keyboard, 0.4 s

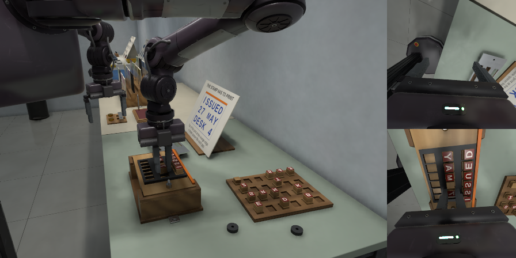R -84 354 653, 0 100 0, 95 0 31, 17. L -310 312 959, 0 100 0, 82 0 57, 110. Base. Camera 1203, 0 36 93, 100 1 0

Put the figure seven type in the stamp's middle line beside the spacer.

R> f1 z11
